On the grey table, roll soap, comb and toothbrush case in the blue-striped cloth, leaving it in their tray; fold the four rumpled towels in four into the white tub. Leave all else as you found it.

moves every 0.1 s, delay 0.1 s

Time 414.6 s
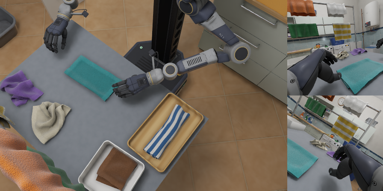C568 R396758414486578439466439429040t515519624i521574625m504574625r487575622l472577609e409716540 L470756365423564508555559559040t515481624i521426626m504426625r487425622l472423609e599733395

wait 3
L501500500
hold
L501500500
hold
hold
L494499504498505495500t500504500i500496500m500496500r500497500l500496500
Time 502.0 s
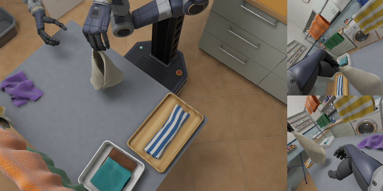C568 R405733416588534468466500406055t515512624i521582626m504581626r488582621l472585610e414746512 L459680366503594467533530589000t513459624i522450625m504453625r488453622l472451610e476713416

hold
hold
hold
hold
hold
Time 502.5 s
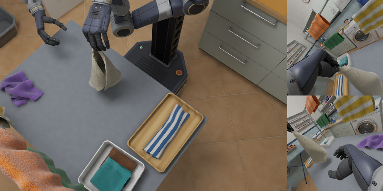C568 R405733416588534468466500406055t515512624i521582626m504581626r488582621l472585610e414746512 L459680366503594467533530589000t513459624i522450625m504453625r488453622l472451610e476713416

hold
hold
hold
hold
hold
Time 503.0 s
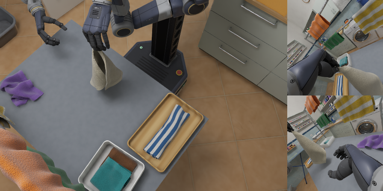C568 R405733416588534468466500406055t515512624i521582626m504581626r488582621l472585610e414746512 L459680366503594467533530589000t513459624i522450625m504453625r488453622l472451610e476713416

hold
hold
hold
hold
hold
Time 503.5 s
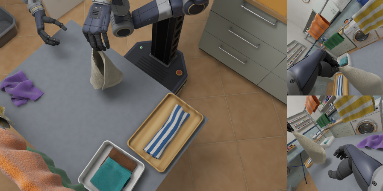C568 R405733416588534468466500406055t515512624i521582626m504581626r488582621l472585610e414746512 L459680366503594467533530589000t513459624i522450625m504453625r488453622l472451610e476713416

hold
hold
L501500498496506499500e501506505
L500500496493512499500
L500501496492514499500
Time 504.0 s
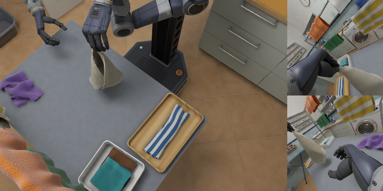C568 R405732416588534468466500406055t515512624i521582626m504581626r488582621l472585610e414746512 L459680365502593463539533586000t513459624i522450625m504453625r488453622l472451610e476714417

L500501495492514499500
L500501495493514499500
L500501495493515499500
L500500495492515499500
L500501495492514499500
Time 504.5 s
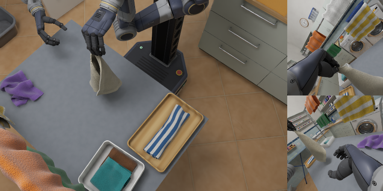C568 R405733416588534468466500406055t515512624i521582626m504581626r488582621l472585610e414746512 L457680362492587451561543567000t513459624i522451625m504453625r488453622l472451610e478720416

L501501496492514500500
L501501496493514499500
L501500496493515498500e502505498
L501500496493515498500e502504497
L501500497493514498500
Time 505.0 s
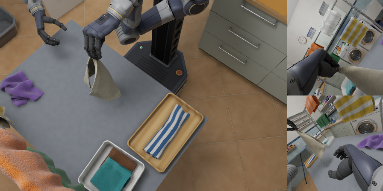C568 R405733416588534468466500406055t515512624i521582626m504581626r488582621l472585610e414746512 L456681359480580443577549541000t513459624i522451625m504453625r488453622l472451610e481724414

L502500498493514498500
L503500499494515498500
L504500499494515497500
L504499500494515497500
L504499501495515496500
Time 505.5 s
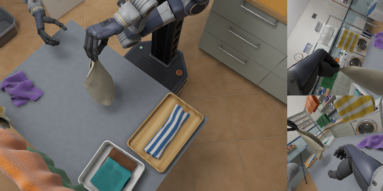C568 R405732416588534468466499406055t515512624i521582626m504581626r488582621l472585610e414746512 L456681358468574441587548512000t513459624i522451625m504453625r488453622l472451610e482725410

L504499502495514495500
L505499503495514495500
L506497504495515495500
L505496504495515495500e520502460
L505498503496515495500e542513437
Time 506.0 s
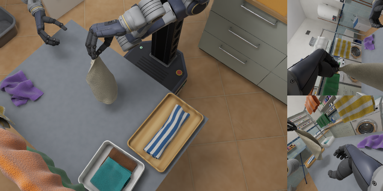C568 R405732416588534468466499406055t515512624i521582626m504581626r488582621l472585610e414746512 L457679360458571443590540483000t513459624i522451625m504453625r488453622l472451610e482721403

L507502502497515495500e542509446
L506501503498515496500e531501464
L505499505497516496500e525497473
L504498505497516496500e522495477
L505498504498516496500e520495481
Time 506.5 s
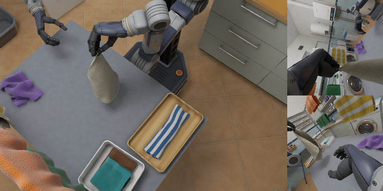C568 R405732416588534468466499406055t515512624i521582626m504581626r488582621l472585610e414746512 L459679361450572451585529455000t513459624i521451625m504453625r488453622l472451610e500723379

L506498503498516497500e518494483
L506498503498516497500e517494485
L505498503498516497500e516493486
L505498503498514497500e514492488
L504499503499509498500e510495492
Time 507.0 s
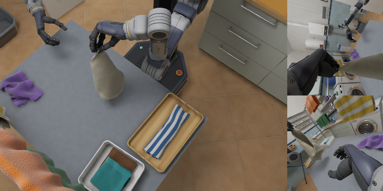C568 R405733416588534468466500406055t515512624i521582626m504581626r488582621l472585610e414746512 L461679364442573464570521431000t513459624i521452625m504453625r488453622l472451610e510719370

Le504498497
hold
hold
hold
hold
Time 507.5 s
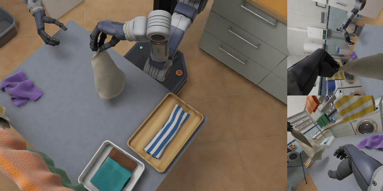C568 R405732416588534468466500406055t515512624i521582626m504581626r488582621l472585610e414746512 L462679364442574467566520428000t512459624i521452625m504453625r488453622l472451610e513718368

hold
hold
hold
hold
hold
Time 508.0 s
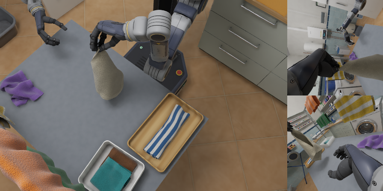C568 R405732416588534468466500406055t515512624i521582626m504581626r488582621l472585610e414746512 L462679364442574467566520428000t512459624i521452625m504453625r488453622l472451610e513718368

hold
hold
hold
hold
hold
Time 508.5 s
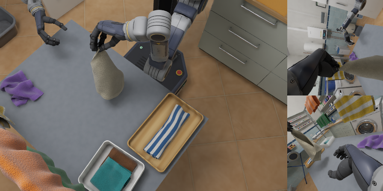C568 R405732416588534468466500406055t515512624i521582626m504581626r488582621l472585610e414746512 L462679364442574467566520428000t512459624i521452625m504453625r488453622l472451610e513718368

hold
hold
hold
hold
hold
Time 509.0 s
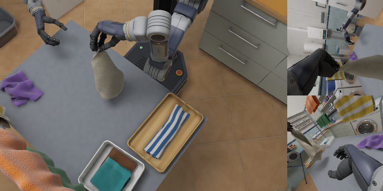C568 R405732416588534468466500406055t515512624i521582626m504581626r488582621l472585610e414746512 L462679364442574467566520428000t512459624i521452625m504453625r488453622l472451610e513718368

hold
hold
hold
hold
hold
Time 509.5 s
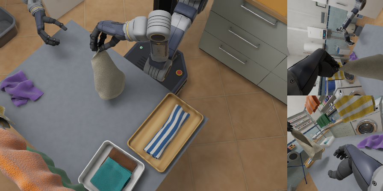C568 R405732416588534468466500406055t515512624i521582626m504581626r488582621l472585610e414746512 L462679364442574467566520428000t512459624i521452625m504453625r488453622l472451610e513718368

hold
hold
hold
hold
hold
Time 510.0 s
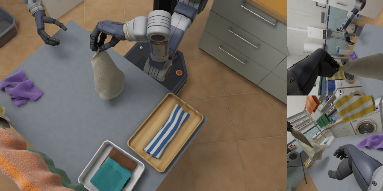C568 R405732416588534468466500406055t515512624i521582626m504581626r488582621l472585610e414746512 L462679364442574467566520428000t512459624i521452625m504453625r488453622l472451610e513718368

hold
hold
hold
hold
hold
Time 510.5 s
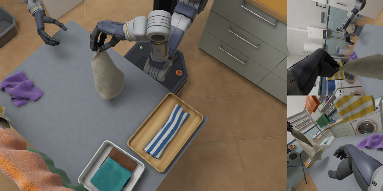C568 R405732416588534468466500406055t515512624i521582626m504581626r488582621l472585610e414746512 L462679364442574467566520428000t512459624i521452625m504453625r488453622l472451610e513718368

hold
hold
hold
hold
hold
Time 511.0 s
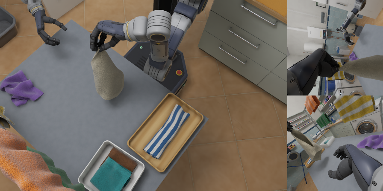C568 R405732416588534468466500406055t515512624i521582626m504581626r488582621l472585610e414746512 L462679364442574467566520428000t512459624i521452625m504453625r488453622l472451610e513718368

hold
R502499500
R507496495500500499500
R513491490499501498500
R519487485499501497500
R523484481499502496500e499501494
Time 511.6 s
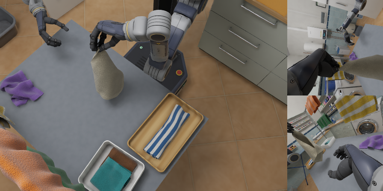C568 R409730412589532467465500406055t515512624i521582626m504581626r488582621l472585610e415746512 L462679364442574467566520428000t512459624i521452625m504453625r488453622l472451610e513718368

R526483479498502496500e499501493
R528482478498502496500e499502491
R529481477498502495500e499502489
R529481476497502495500e498501487 L501499500
R528481476497503495500e497500486
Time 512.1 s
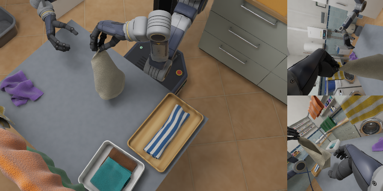C568 R423720400590524463462500407055t515512624i521582626m504581626r488582621l472585610e414747507 L462679364441574467566520428000t512459624i521452625m504453625r488453622l472451610e513718368

R528481477498503495500e496499486
R528481477498502495500e494498484
R528482478498502495500e494497483
R526483480498502495500e494496483
R523485482498502496500
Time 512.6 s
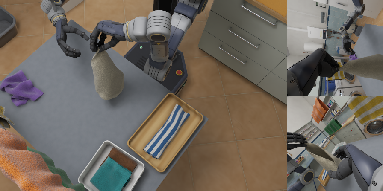C568 R438710387590514459459500409055t515512624i521582626m504581626r488582621l472585610e412746499 L462679364441574467566520428000t512459624i521452625m504453625r488453622l472451610e513718368

R518488486498502497500
R513491490499502498500
R507495495
R503498499
hold
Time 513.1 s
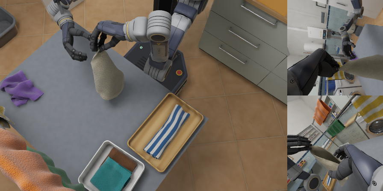C568 R445705381590510457457500410055t515512624i521582626m504581626r488582621l472585610e409744493 L462679364441574467566520428000t512459624i521452625m504453625r488453622l472451610e513718368

hold
R506495498
R512490495
R516488493
R516490492e492490488
R515493493500499500500e494492489
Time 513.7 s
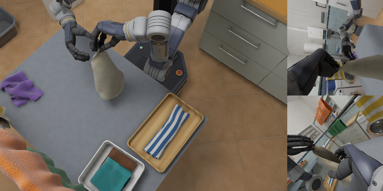C568 R449702379590510457457500410055t515512624i521582626m504581626r488582621l472585610e407742489 L462679364441574467566520428000t512459624i521452625m504453625r488453622l472451610e513718368

R513496494e497495490
R512499494500499500500e499497491
R512501494500498500500e500498491
R512503495500498500500e501500492
R510506495500497500500e503502493
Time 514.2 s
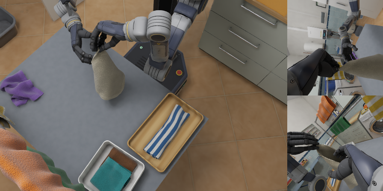C568 R456700375591510459459500409055t515512624i521582626m504581626r488582621l472585610e406739484 L462679364441574467566520428000t512459624i521452625m504453625r488453622l472451610e513718368

R506510498499496500500e505505496
R502513501499495500500
R499514502500494500500
R499514502500494500500
R499515502500494500500
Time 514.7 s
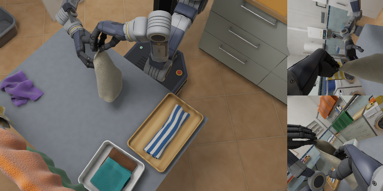C568 R459706374594510467467500406055t515512624i521582626m504581626r488582621l472585610e408742483 L462679364441574467566520428000t512459624i521452625m504453625r488453622l472451610e513718368

R499515503500494500500
R499515504500494500500
R498515504500494500500
R498515505500494500500
R498514505500494500500
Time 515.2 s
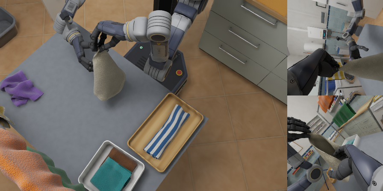C568 R458715375597509477477500403055t515512624i521582626m504581626r488582621l472585610e413746483 L462679364441574467566520428000t512459624i521452625m504453625r488453622l472451610e513718368

R498513505500494500500
R499512504500495500500
R500507503
R500502502500499501500
hold
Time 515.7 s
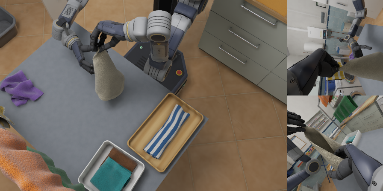C568 R457721377599509486486500401055t515512624i521582626m504581626r488582621l472585610e415749483 L462679364441574467566520428000t512459624i521452625m504453625r488453622l472451610e513718368

hold
hold
hold
hold
hold
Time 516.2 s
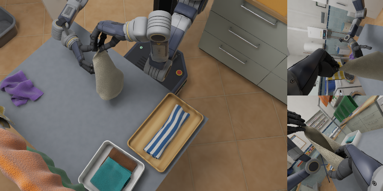C568 R456722378599510487487500401055t515512624i521582626m504581626r488582621l472585610e415748483 L462679364441574467566520428000t512459624i521452625m504453625r488453622l472451610e513718368

hold
hold
hold
hold
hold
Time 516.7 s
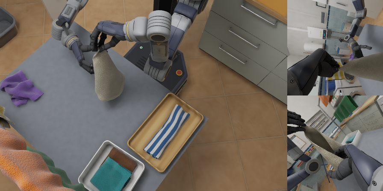C568 R456722378599510487487500401055t515512624i521582626m504581626r488582621l472585610e415748483 L462679364441574467566520428000t512459624i521452625m504453625r488453622l472451610e513718368

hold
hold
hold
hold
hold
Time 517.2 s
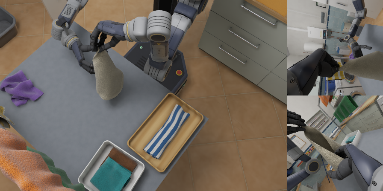C568 R456722378599510487487500401055t515512624i521582626m504581626r488582621l472585610e415748483 L462679364441574467566520428000t512459624i521452625m504453625r488453622l472451610e513718368

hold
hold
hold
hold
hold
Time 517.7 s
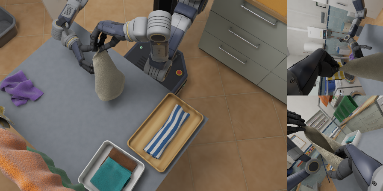C568 R456722378599510487487500401055t515512624i521582626m504581626r488582621l472585610e415748483 L462679364441574467566520428000t512459624i521452625m504453625r488453622l472451610e513718368

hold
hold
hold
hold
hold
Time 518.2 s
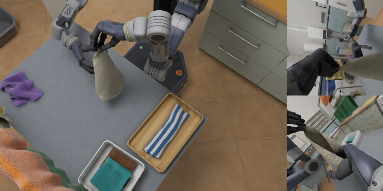C568 R456722378599510487487500401055t515512624i521582626m504581626r488582621l472585610e415748483 L462679364441574467566520428000t512459624i521452625m504453625r488453622l472451610e513718368

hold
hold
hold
R501500501
R499503502500499500500
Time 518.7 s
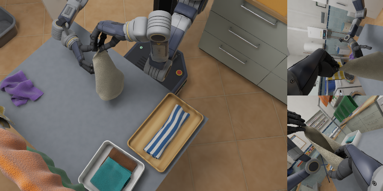C568 R456722378599510487487500401055t515512624i521582626m504581626r488582621l472585610e415748483 L462679364441574467566520428000t512459624i521452625m504453625r488453622l472451610e513718368

R497506504500497500500
R496507506500496500500
R496507506500496500500e498498501
R496506506500497500500
R496506506500497500500
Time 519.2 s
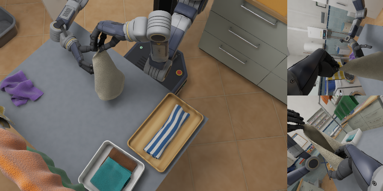C568 R455725380599509492491500400055t515512624i521582626m504581626r488582621l472585610e415748483 L462679364441574467566520428000t512459624i521452625m504453625r488453622l472451610e513718368

R497507505500497500500
R497507505500497500500
R497507506500497500500
R496507507500497500500
R497506506500497500500
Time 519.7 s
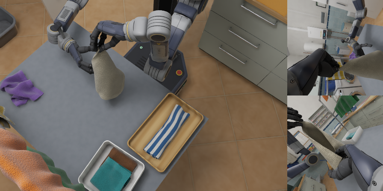C568 R452729382600509497497500400055t515512624i521582626m504581626r488582621l472585610e415749484 L462679364441574467566520428000t512459624i521452625m504453625r488453622l472451610e513718368

R497505505500497500500
R499503504
hold
R501500501
hold
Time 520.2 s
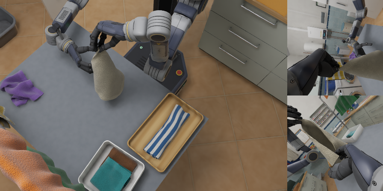C568 R451731385600509501501500400055t515512624i521582626m504581626r488582621l472585610e416749484 L462679364441574467566520428000t512459624i521452625m504453625r488453622l472451610e513718368

hold
hold
hold
hold
hold
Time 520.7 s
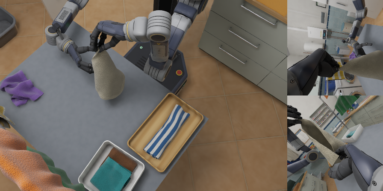C568 R451731384600509501501500400055t515512624i521582626m504581626r488582621l472585610e415749484 L462679364441574467566520428000t512459624i521452625m504453625r488453622l472451610e513718368

hold
hold
hold
hold
hold
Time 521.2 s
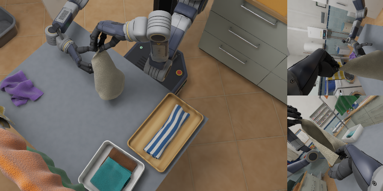C568 R451731384600509501501500400055t515512624i521582626m504581626r488582621l472585610e415749484 L462679364441574467566520428000t512459624i521452625m504453625r488453622l472451610e513718368

hold
hold
hold
hold
R500497501
R500494501
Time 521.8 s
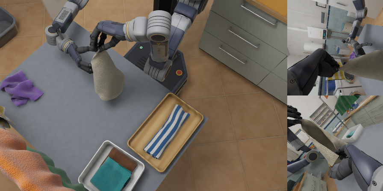C568 R451731384600509501501500400055t515512624i521582626m504581626r488582621l472585610e415749484 L462679364441574467566520428000t512459624i521452625m504453625r488453622l472451610e513718368

R499493501
R499493501
R500493501
R500493501
hold
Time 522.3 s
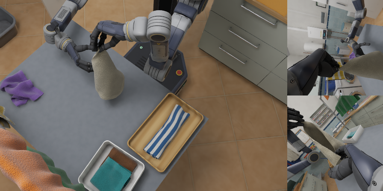C568 R450728385600509501501500400055t515512624i521582626m504581626r488582621l472585610e414748484 L462679364441574467566520428000t512459624i521452625m504453625r488453622l472451610e513718368

hold
hold
R501499500t500506500i500495500m500495500r500495500l500497500
R501499499
Ri500495500m500495500r500495500l500497499
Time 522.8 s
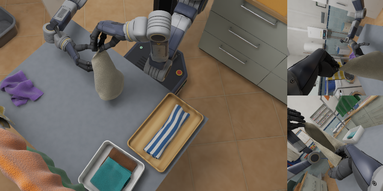C568 R450727384600509501501500400053t515513624i521581626m504580626r488581621l472584610e414748483 L462679364441574467566520428000t512459624i521452625m504453625r488453622l472451610e513718368

R500500499t500504500i500495500m500495500r500495500l500497499
R500500499t500503500i500495500m500495500r500495500l500496500
R501499499t500503500i500494500m500495500r500495500l500494500
R501499499t500503500i500494500m500495500r500495500l500494500
R501500499t500504500i500494500m500495500r500495500l500495500
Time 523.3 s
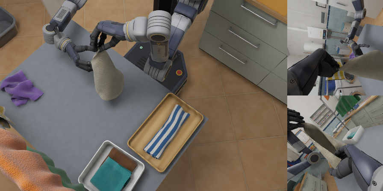C568 R450727383600509501501500400037t515520624i521572626m504572625r488573621l472577609e414747482 L462679364441574467566520428000t512459624i521452625m504453625r488453622l472451610e513718368

R501500499t500504500i500494500m500495500r500495500l500495500
R501499499t500504500i500494500m500494500r500495500l500495500
R500499499t500504500i500494500m500494500r500495500l500495500
R500500499t500504500i500494500m500494500r500495500l500495500
R501500499t500504500i500494500m500494500r500495500l500495500
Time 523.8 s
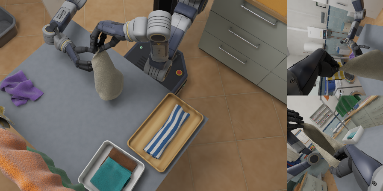C568 R450727382600509501501500400022t515526624i521562626m504563626r488565621l472569609e414747481 L462679364441574467566520428000t512459624i521452625m504453625r488453622l472451610e513718368

R501499499t500505500i500494500m500494500r500495500l500495500
R501499499t500505500i500494500m500494500r500495500l500495500
R501499499t500505500i500493500m500494500r500495500l500495500
Rt500505500i500493499m500494500r500495500l500495500
Rt500505500i500493498m500494499r500495500l500495500
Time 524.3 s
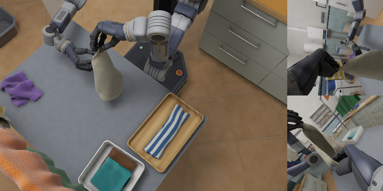C568 R450727381600509501501500400006t515532624i521553626m504554626r488557622l472561609e413746481 L462679364441574467566520428000t512459624i521452625m504453625r488453622l472451610e513718368

Rt500505500m500495500r500495500l500495500
Rt499507500m500496500r500495500l501495500
Rt500504499i499499500m500499499r500495500l501493500
Rt501518494i498491497m500495497
Rt503530487i497483493m501490495
